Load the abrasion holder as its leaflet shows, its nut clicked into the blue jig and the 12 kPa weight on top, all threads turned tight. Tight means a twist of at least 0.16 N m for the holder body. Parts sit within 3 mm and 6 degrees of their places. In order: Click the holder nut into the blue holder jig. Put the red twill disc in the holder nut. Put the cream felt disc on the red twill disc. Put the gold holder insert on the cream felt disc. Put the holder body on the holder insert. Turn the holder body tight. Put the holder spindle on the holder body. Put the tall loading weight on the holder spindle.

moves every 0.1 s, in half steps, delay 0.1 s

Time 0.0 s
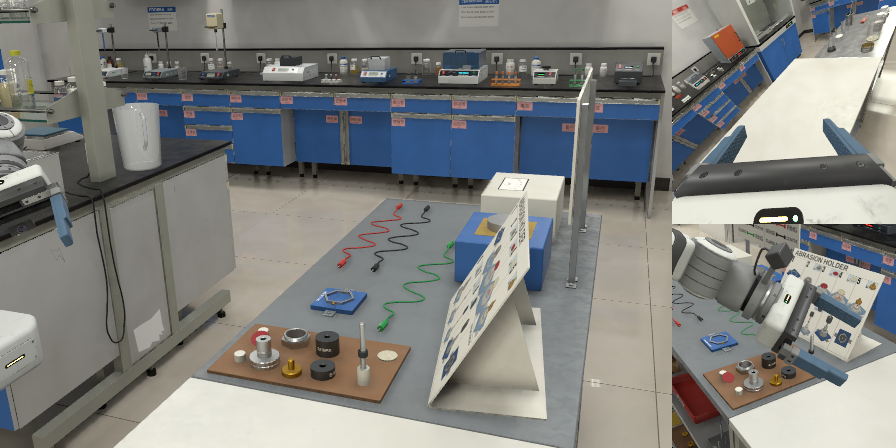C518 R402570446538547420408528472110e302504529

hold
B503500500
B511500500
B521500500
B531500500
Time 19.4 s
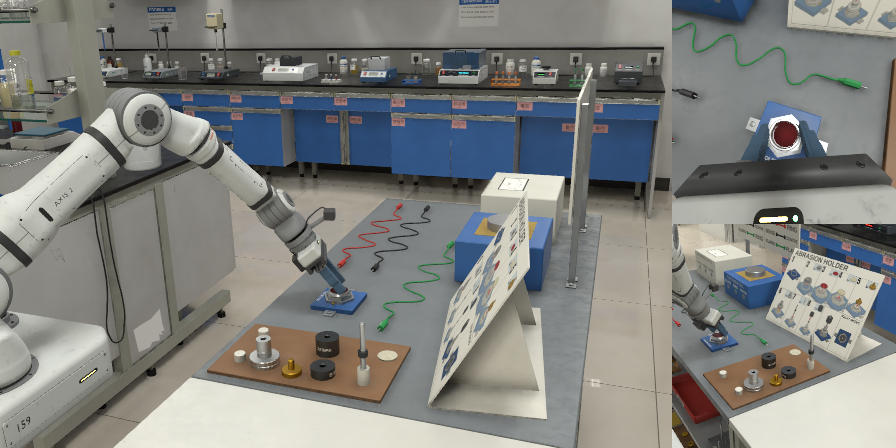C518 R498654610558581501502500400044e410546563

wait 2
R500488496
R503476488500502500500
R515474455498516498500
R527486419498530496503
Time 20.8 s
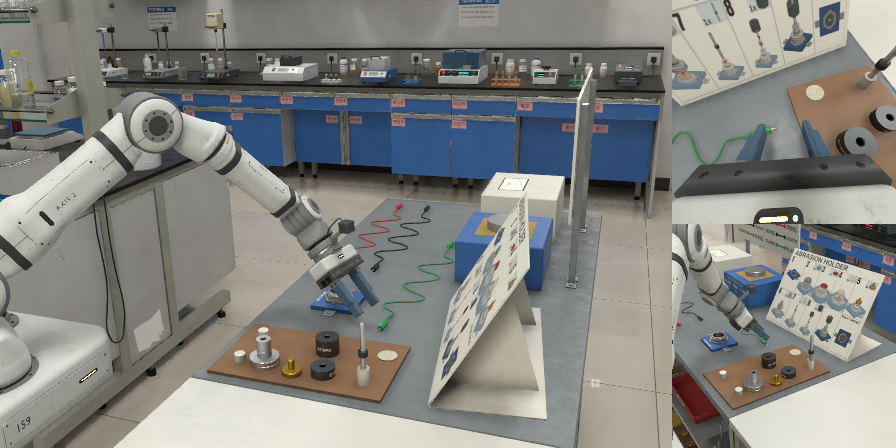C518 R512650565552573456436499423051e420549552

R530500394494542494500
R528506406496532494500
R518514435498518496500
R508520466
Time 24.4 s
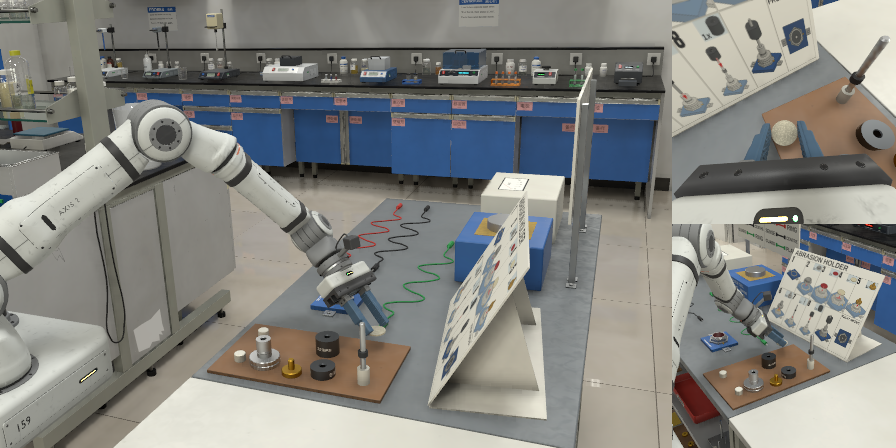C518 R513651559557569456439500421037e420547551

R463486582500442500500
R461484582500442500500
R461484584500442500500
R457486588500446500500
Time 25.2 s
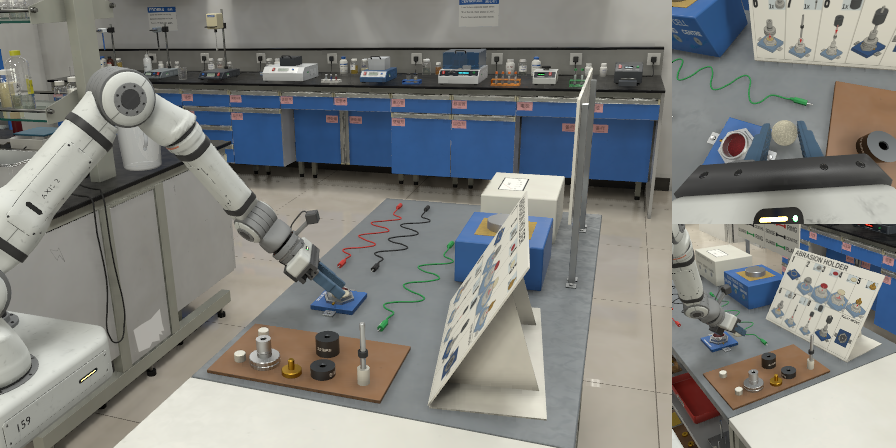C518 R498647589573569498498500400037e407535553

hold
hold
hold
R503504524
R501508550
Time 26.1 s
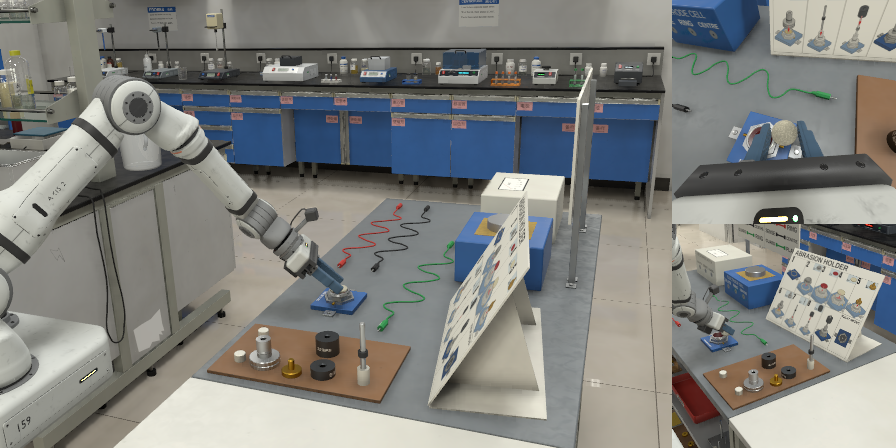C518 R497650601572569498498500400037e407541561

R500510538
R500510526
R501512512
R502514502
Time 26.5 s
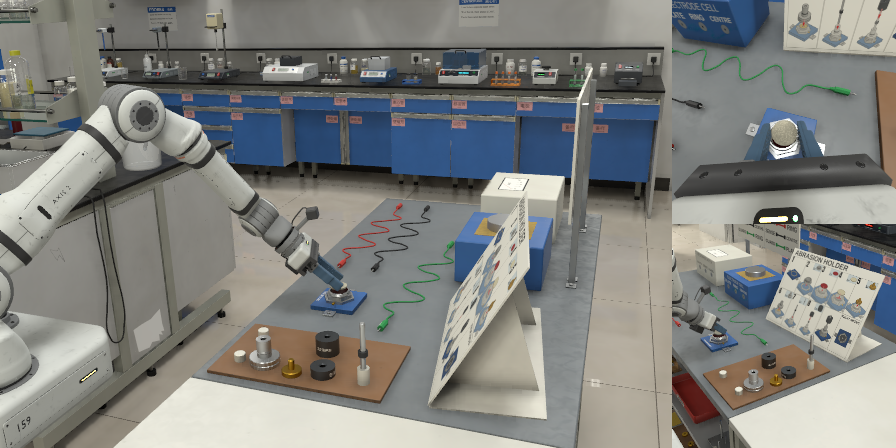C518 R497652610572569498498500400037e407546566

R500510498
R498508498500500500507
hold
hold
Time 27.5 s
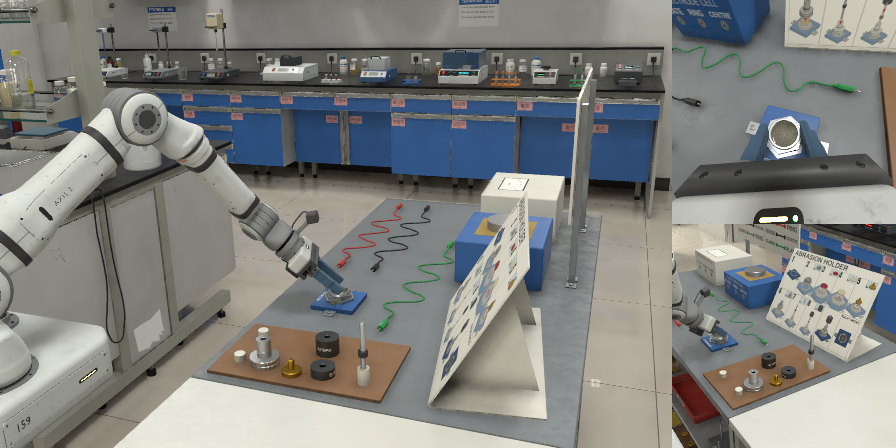C518 R497653610573569498498500400044e407545565

R479482421500502502495
R472488400500504502500
R470490394500506504500
R468492394500506504500
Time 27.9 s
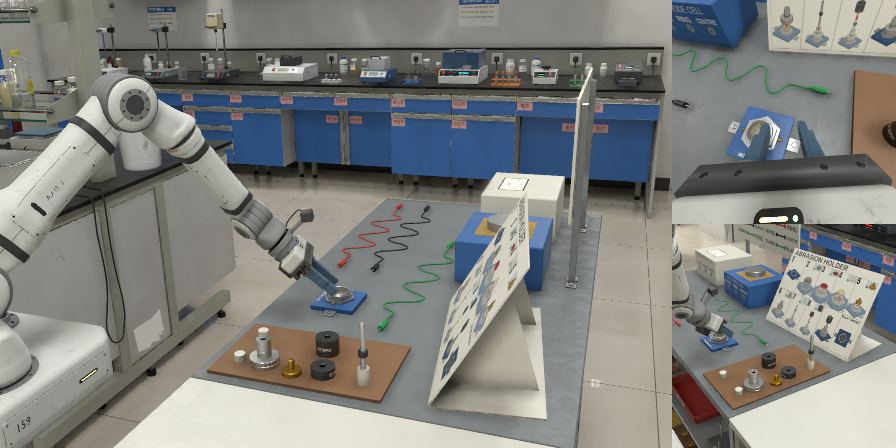C518 R494649596572570498497500400039e405537558

R470494392500506504496
R470494392500506504500
R470492392500508504500
R468492392500508504500
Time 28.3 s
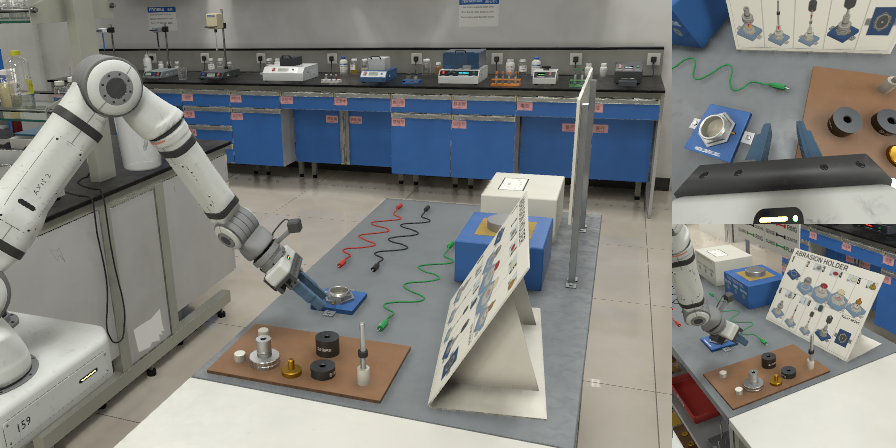C518 R488648575570571495493500400035e403529547

R468492394500506504495
R470492394500506504500
R470494394500506504500
R470496396
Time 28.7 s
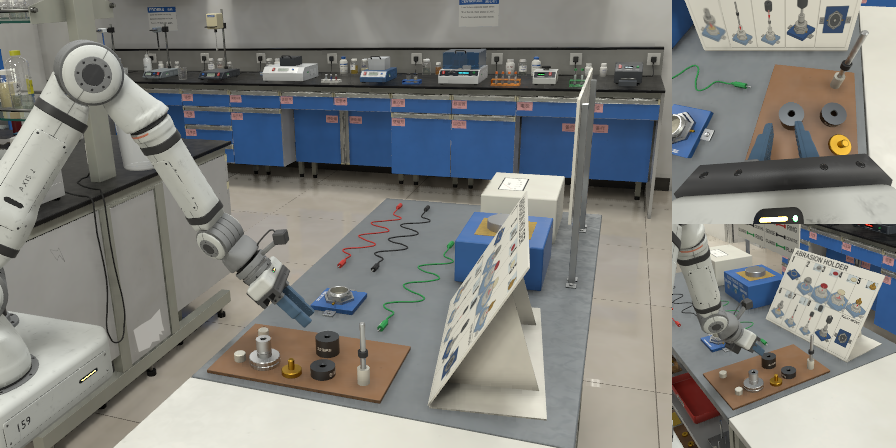C518 R481645550568573492488500401030e399521533

R474500404500504502500
R482510435
R490520467498502502497
R497518490498500502497
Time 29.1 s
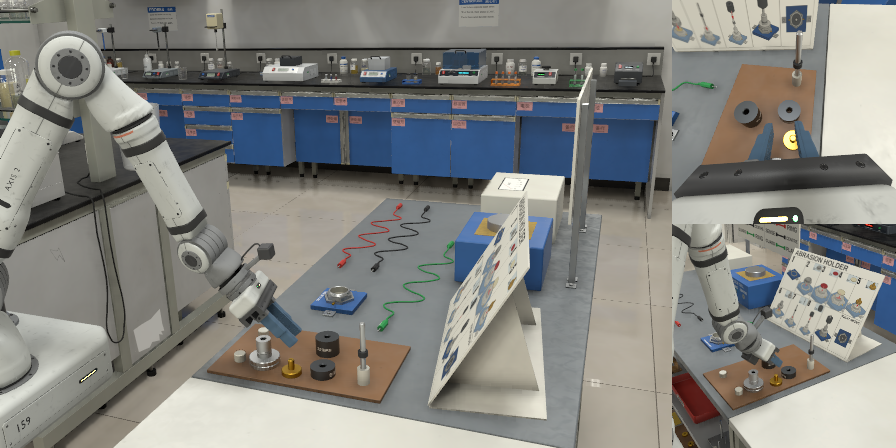C518 R476646534567574491486501401030e398519526

hold
hold
hold
hold
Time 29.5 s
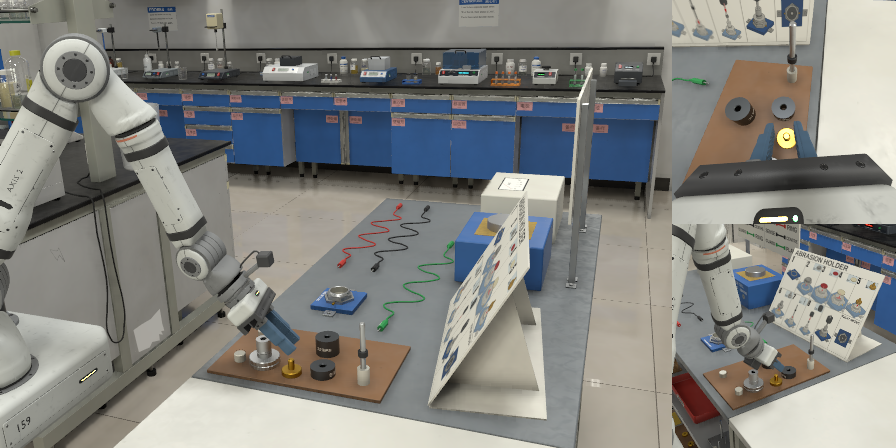C518 R476648533566575491486500401027e399520526

hold
R500514498
R500528496
R500534496
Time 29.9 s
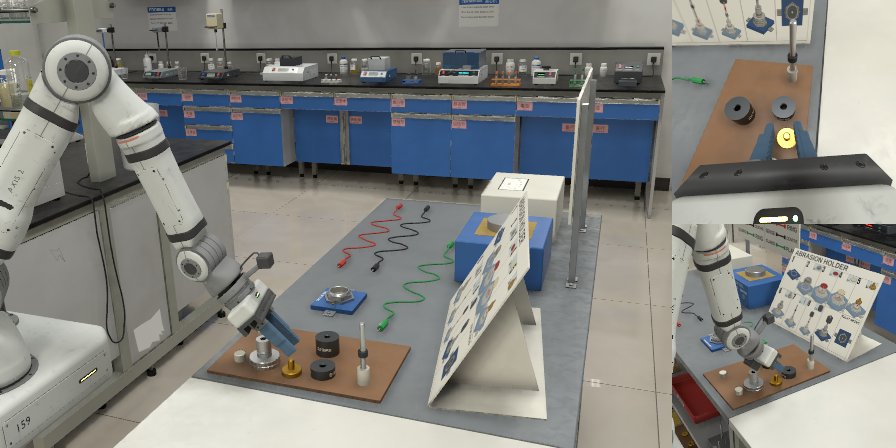C518 R476650532566575491486500401027e400520526

R500530498
R498524498
R500516500
R500508500
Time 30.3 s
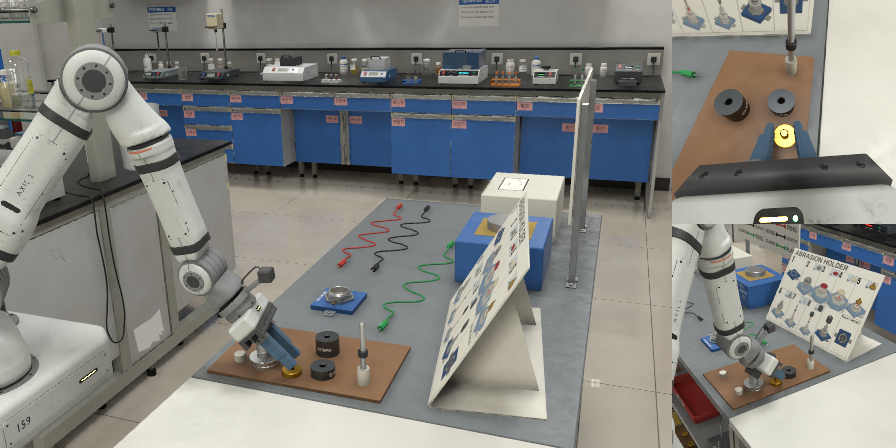C518 R476656532566575491486500401027e406525528

hold
hold
R500500500500502498479
hold
R500500500500500500500
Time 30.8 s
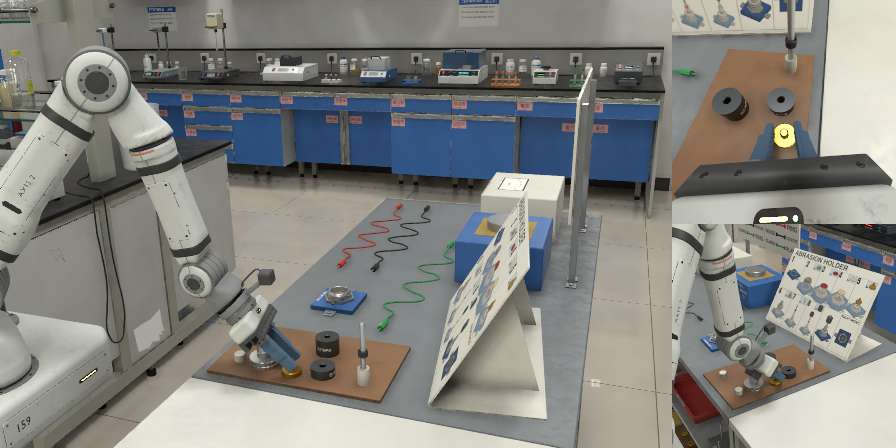C518 R476656532566574490486500401027e406525528

hold
hold
hold
hold
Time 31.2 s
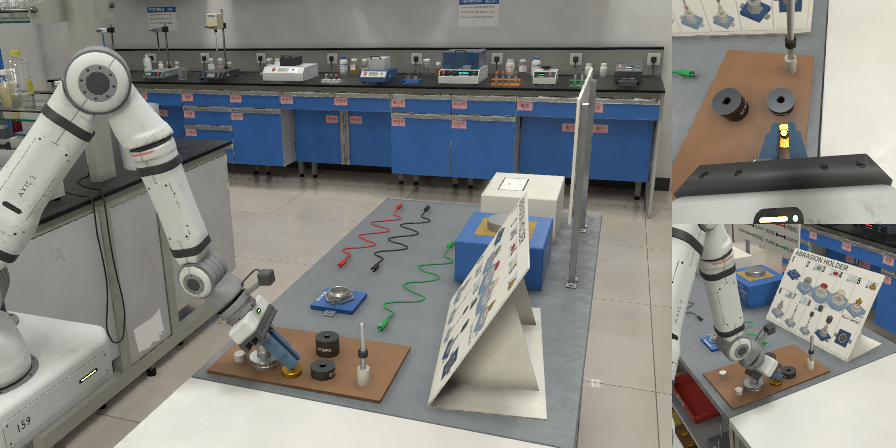C518 R476656532566574490486500401011e407525528

hold
R498482500
R500464508
R506450538500498500500
R515448575500494500500
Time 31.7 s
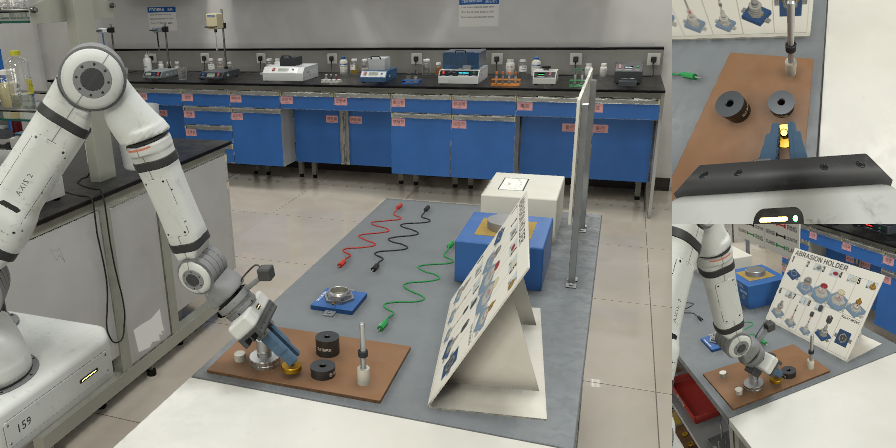C518 R476653532566574490486500401011e404523527

R522458602500492500500
R521470611500490500500
R523480616500488500500
R523482618502488498500
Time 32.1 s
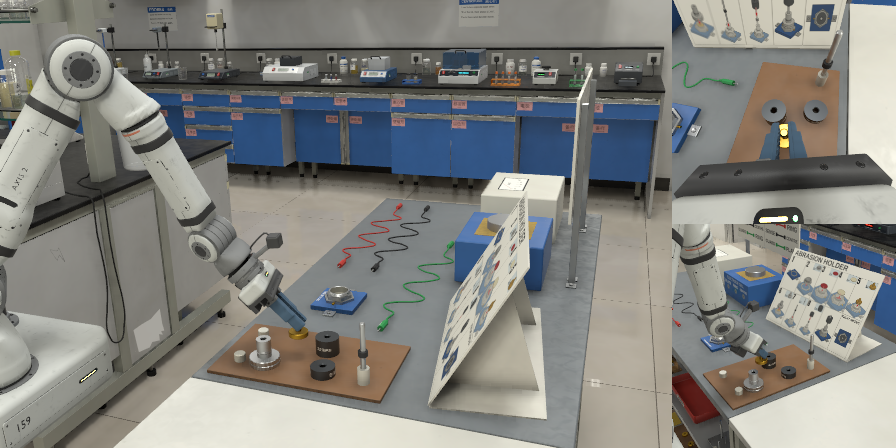C518 R480645551566574493491499400011e398521534

R523484618502488498500
R523486620500488500500
R525490620500488500500
R523492618500488500500
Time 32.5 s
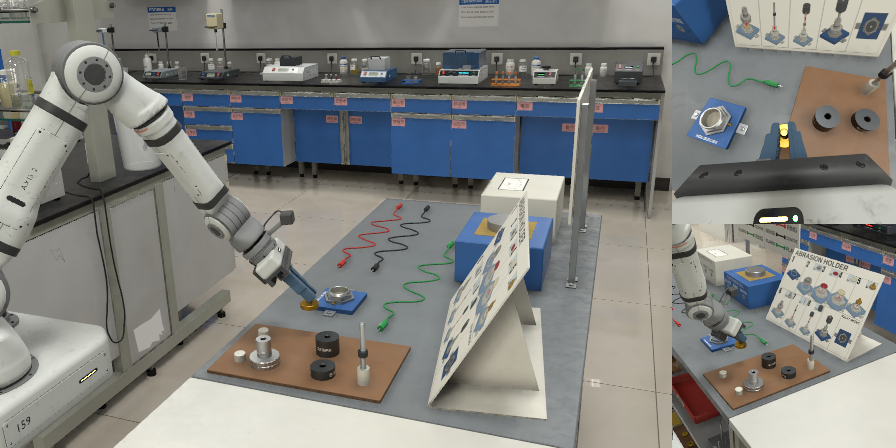C518 R484642575567574499499500400011e398524544

R521498613502488498500
R520506607502490498500
R515514579500494500500
R511518547
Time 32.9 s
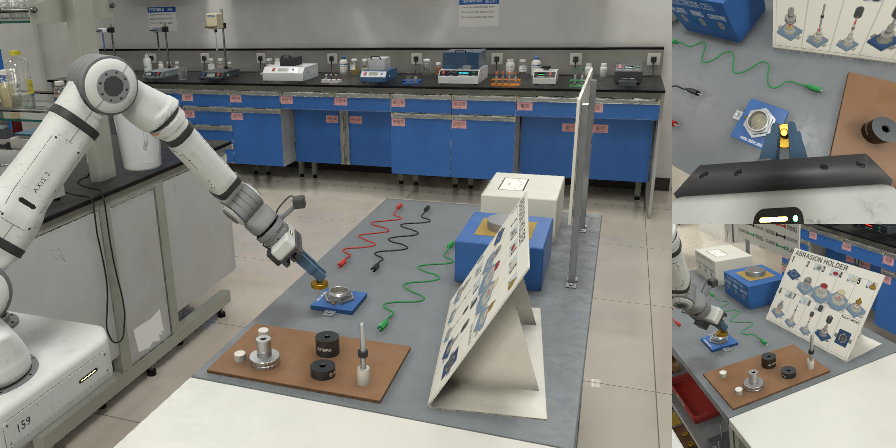C518 R489642601567574505507500400011e401533556

R505512518
hold
hold
hold
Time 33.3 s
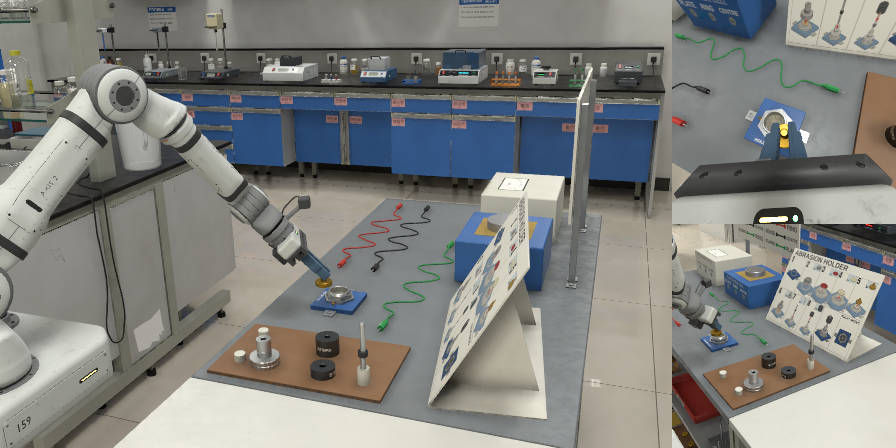C518 R490645605567574505508499400011e402535558

hold
hold
R513504509
R527508518
R533512522
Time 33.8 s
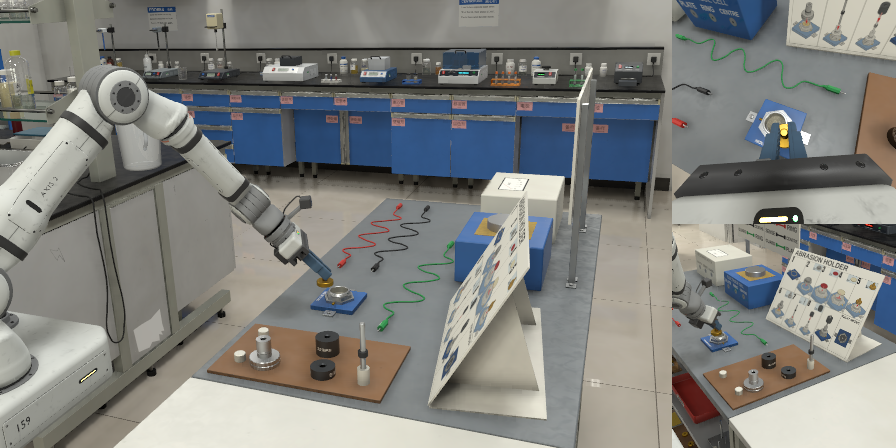C518 R493646606567574505508500400011e404537559

R531510520
R523508515
R515510511
R508512506
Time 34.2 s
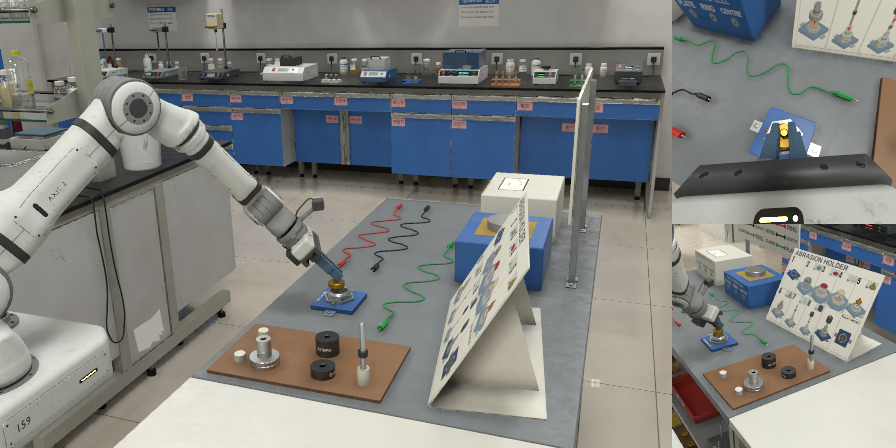C518 R498648610567574505508500400011e407541561

R502514502
R500518500
R500520500
R500520500
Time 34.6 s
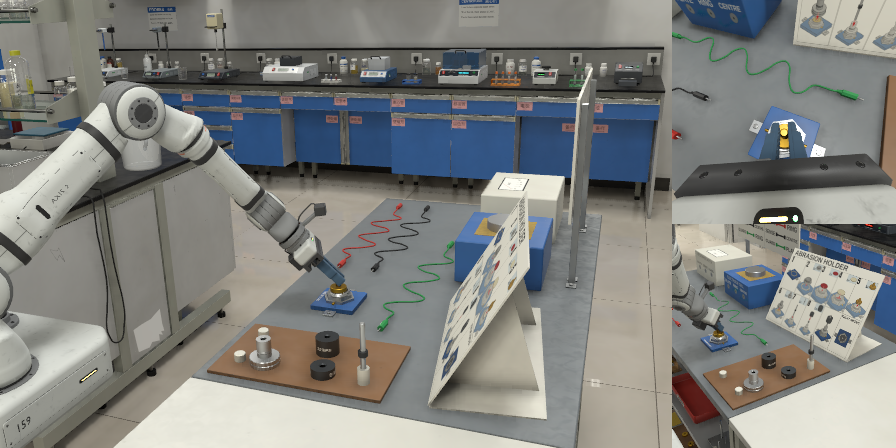C518 R498651610567574505508500400011e408543562

R498516500
R498508500
hold
hold
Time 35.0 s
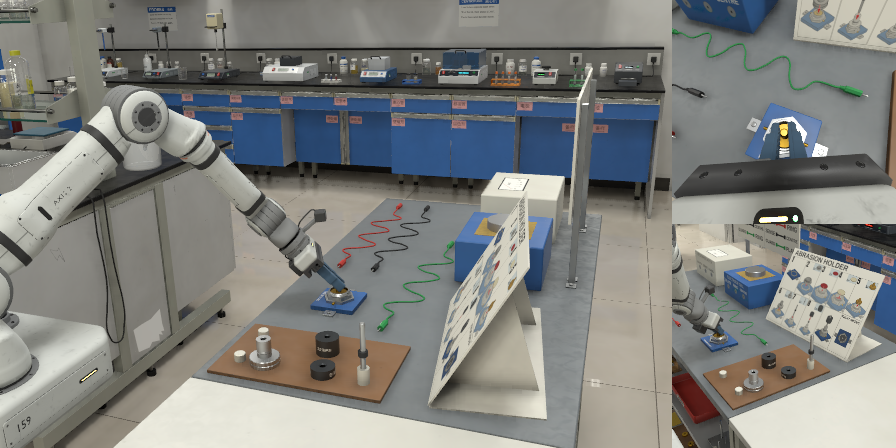C518 R498654610567574505508500400011e409545563

R500500500500500500513
hold
hold
hold
hold
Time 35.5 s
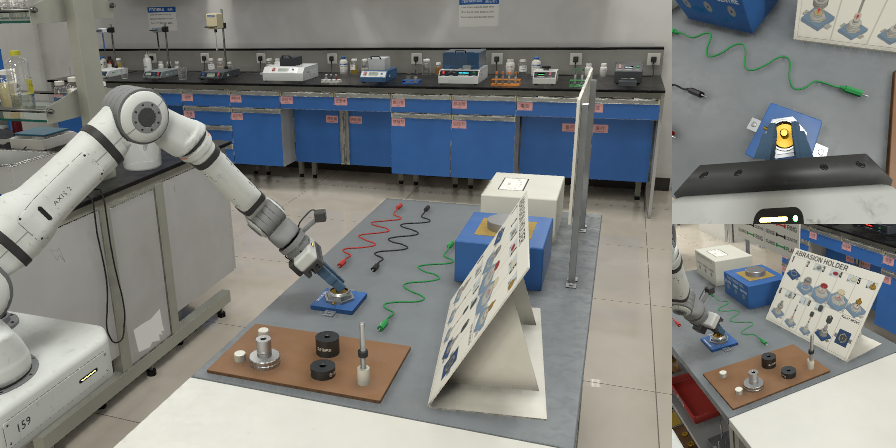C518 R498654610567574505508500400024e409545563

hold
R500496498
R500482498
R496466494502502500503
R482462465506512508500
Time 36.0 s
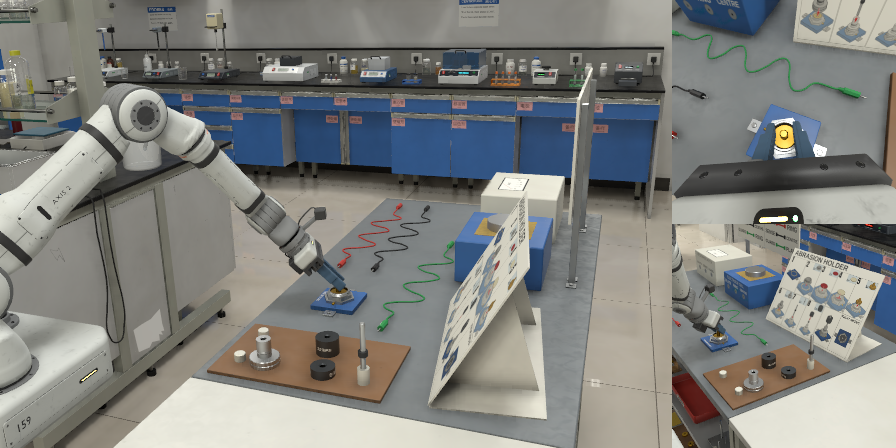C518 R498651610567574505507500400024e408543562

R464466432509526517505
R453476409513538523500
R450488403516546527503
R450496405516550529500
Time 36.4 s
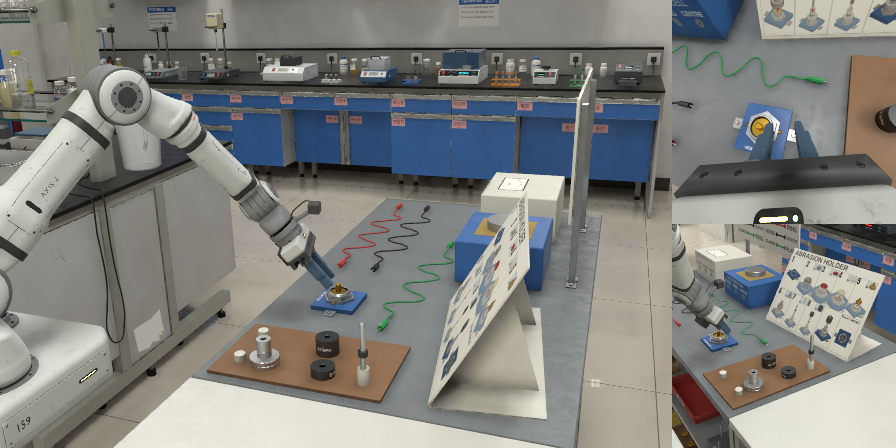C518 R491646596558581498487507401032e404535556

R450498407516550531500
R449496413516550531500
R451496413516552531505
R451496415518552531500
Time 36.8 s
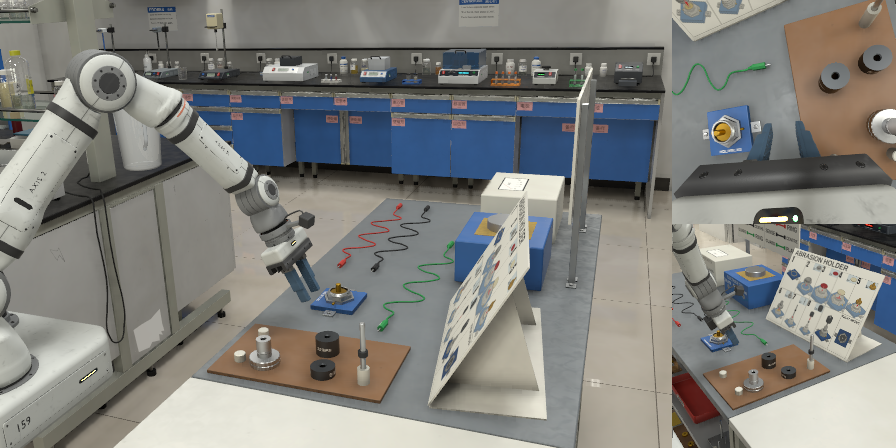C518 R481645578538592492452512413036e402528546

R451496415518550531503
R449494411516550531500
R446494407516548531504
R446494405514544527500
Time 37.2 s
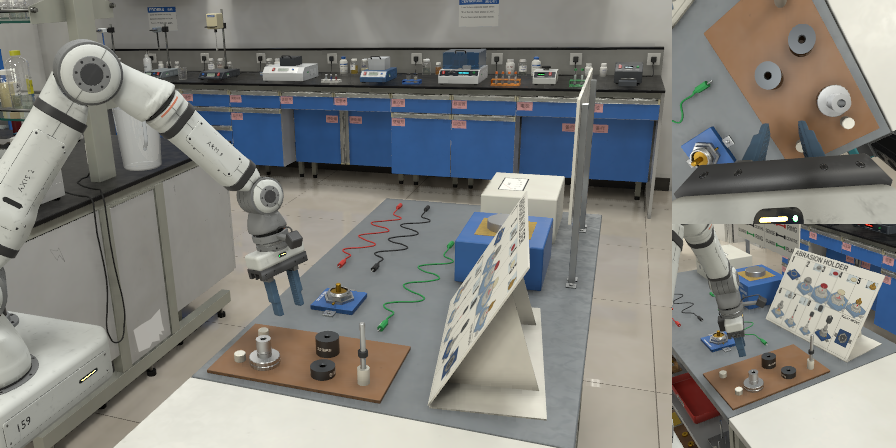C518 R471643560515599494422508437044e400523536

R448498407513538523500
R462510434507524514500
R480520463
R493518488
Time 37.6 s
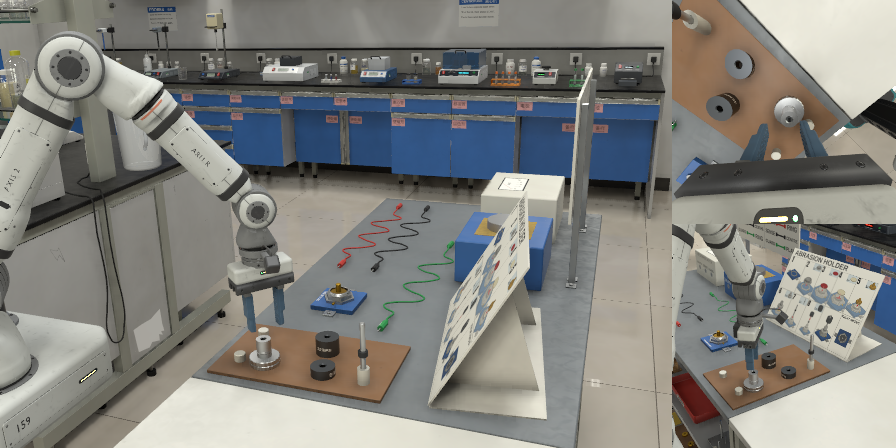C518 R461645543501600500410501456044e399519525

R498506496500500502500
hold
hold
R498516500
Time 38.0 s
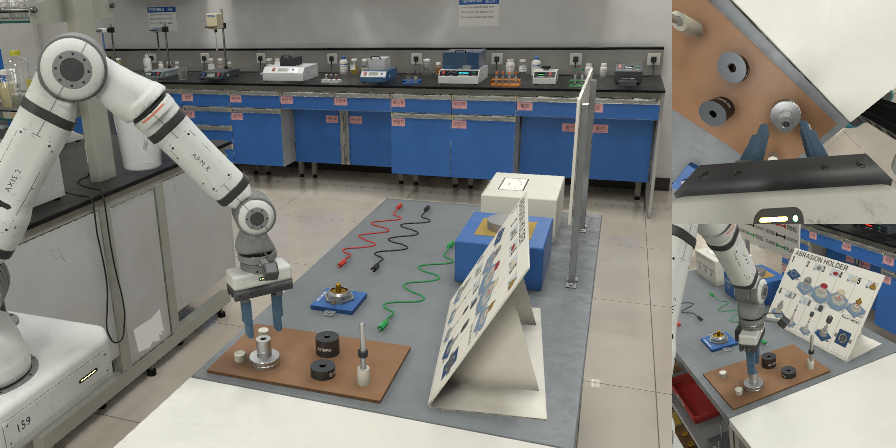C518 R461646543500600500410500456044e399519525

R494532502500498500500
R494540502
R496538500
R498528500
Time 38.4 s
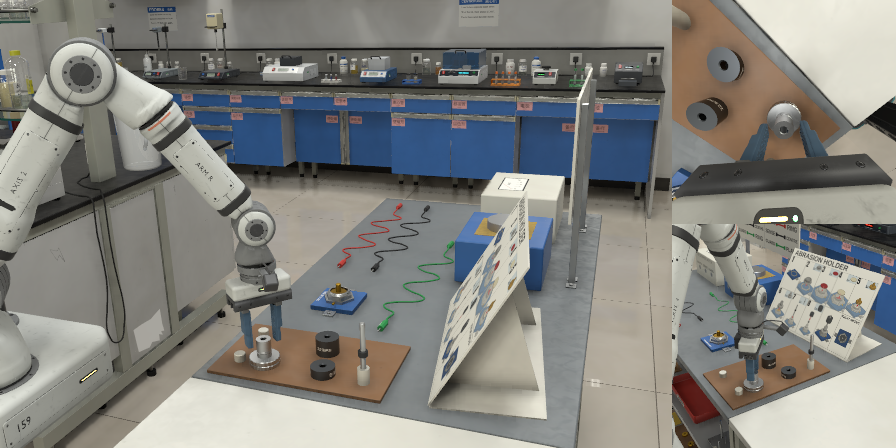C518 R460652543500600500410500456044e402521526

R500520500
hold
R500502500
hold
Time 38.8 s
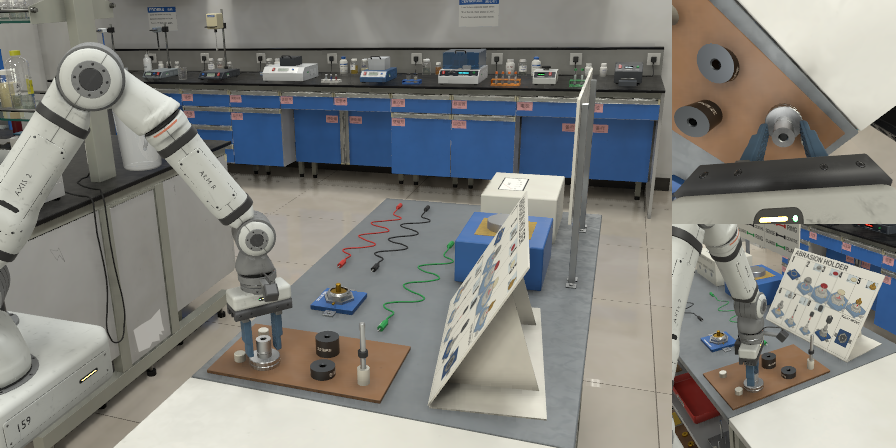C518 R460655543500600500410500456044e405523527

R500500500500500500474
R500500500
hold
hold
hold
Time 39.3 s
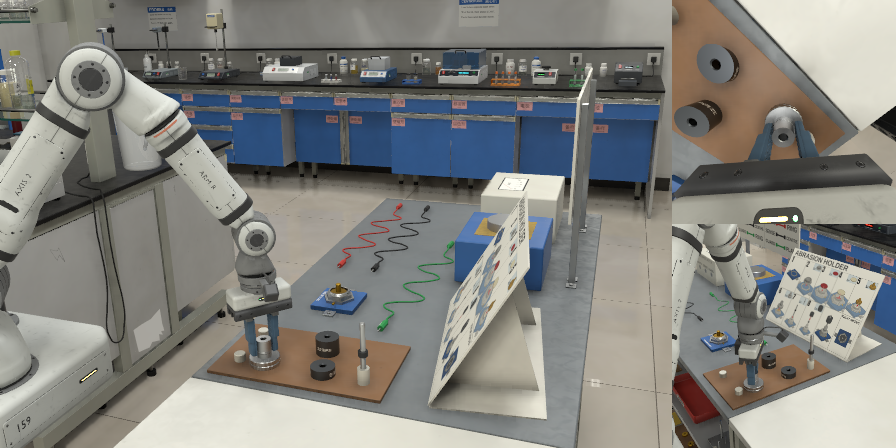C518 R460655543500600500410500456028e405523527

hold
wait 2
R500482500
R502464506500496500500
R516456535500480498500
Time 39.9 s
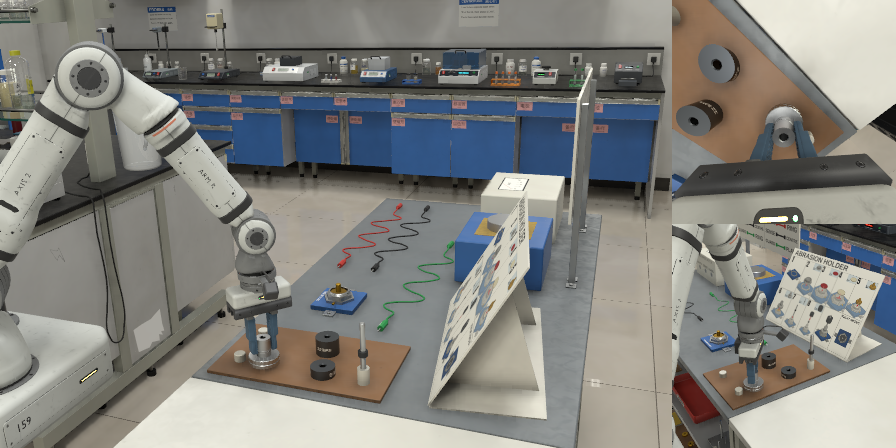C518 R460654543500600500410500456027e404523526

R530460566498462500500
R541470587498450500500
R541478587500444500500
R537484580500440500500
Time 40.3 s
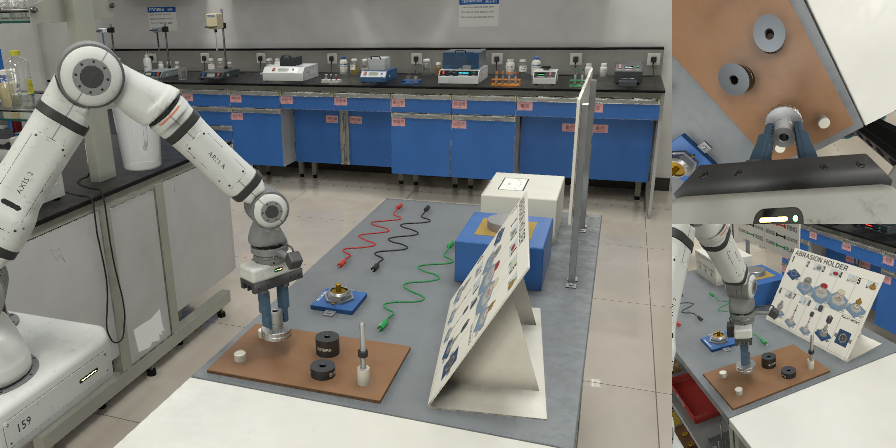C518 R466646557500600499426499433027e403523531

R537484578500440500500
R537486576500440500500
R536484574500440500500
R536484574500440498500
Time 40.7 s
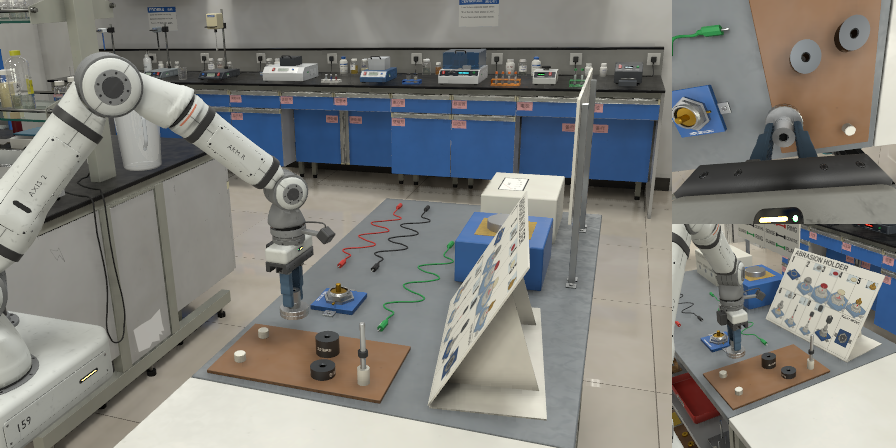C518 R475643574499600499466499406027e408530541

R535484576500442498500
R537484578500442500500
R539484583500442500500
R541484589500442500500
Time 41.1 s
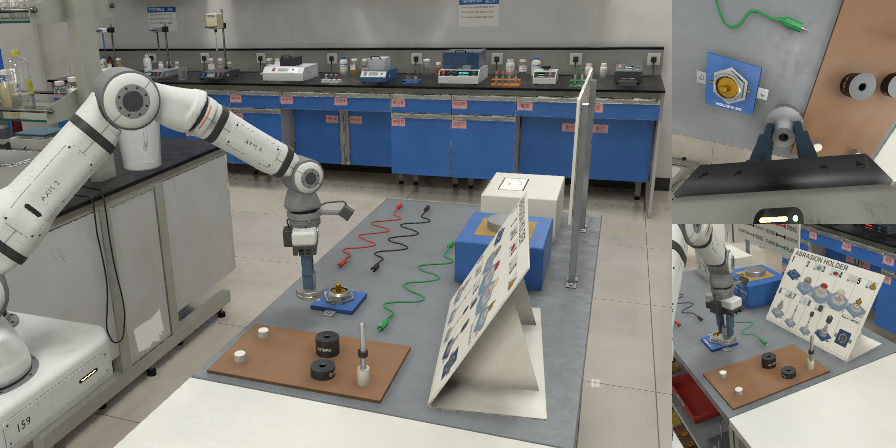C518 R482641589500600499503499400027e411535546

R541486589500448500500
R532494568502468500500
R520504541
R509504517502498498500
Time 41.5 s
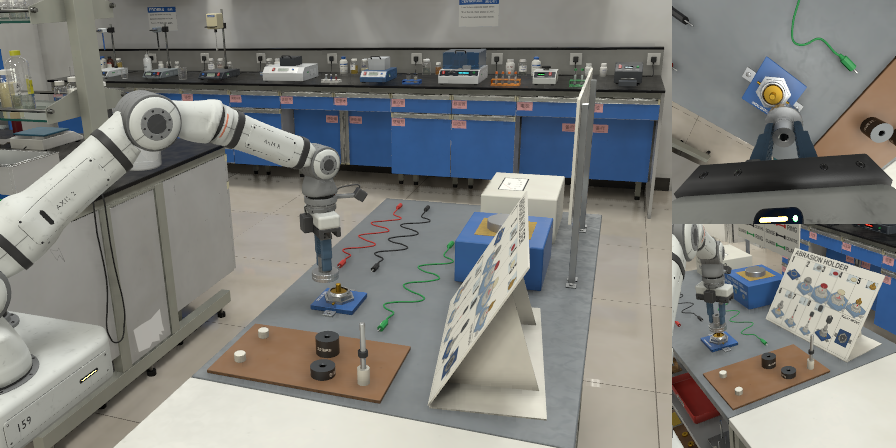C518 R489639604499600500532500405027e416546555

R504500506500500498500
hold
hold
R510502507
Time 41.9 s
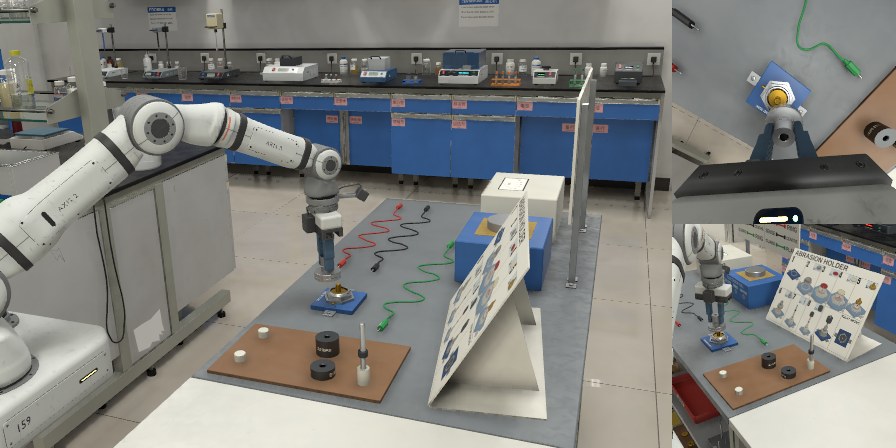C518 R490640606500600500533500405027e417549557

R519506515
R525510520
R525510520
R519508513
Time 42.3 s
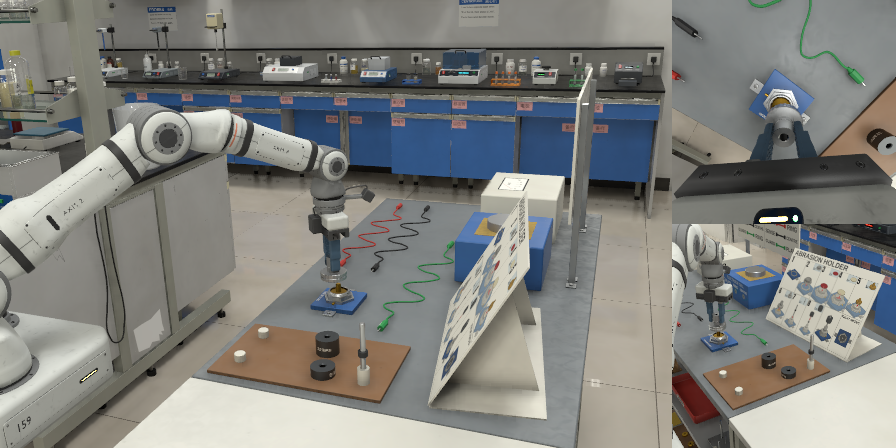C518 R494641609500600500532500405027e420553559

R511510509
R506510504
R502512502
R500518500
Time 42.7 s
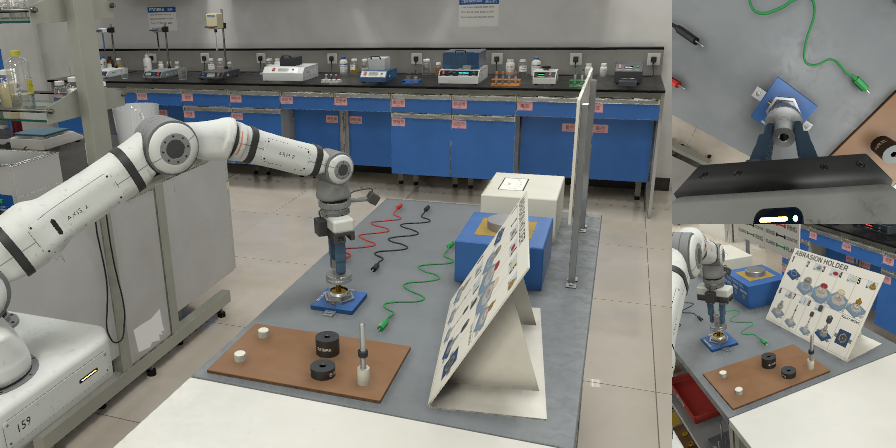C518 R496644611500600500532500405027e422559560

R500524500
R500524500
R500520500
R498518500
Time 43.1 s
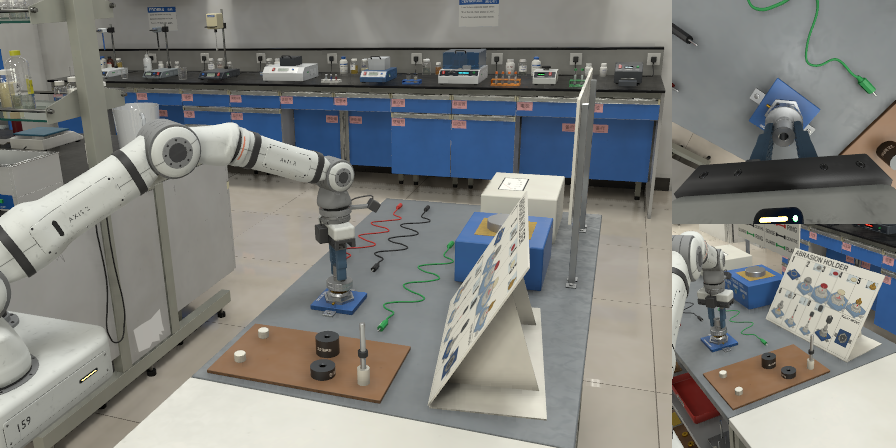C518 R496648611501600500532500405028e423560561

R496520498
hold
hold
hold
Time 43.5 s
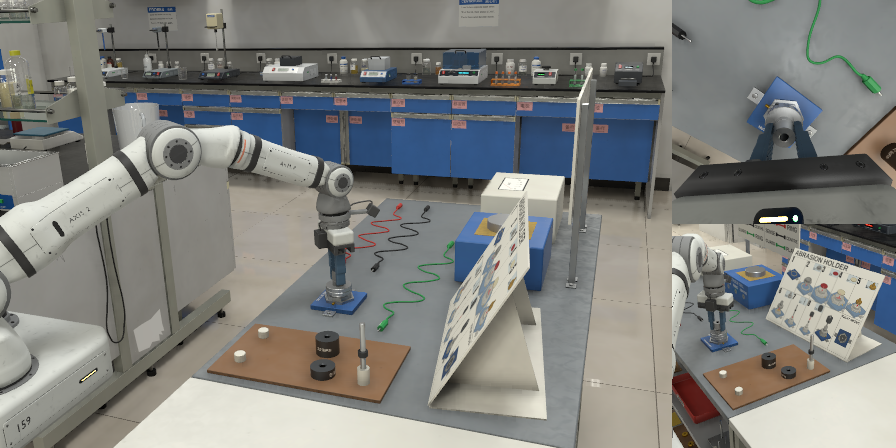C518 R495650611500600500532500405027e423561561

R502500500500538500500
R502502500502576500500
R502504500502606500500
R502504500502618500500
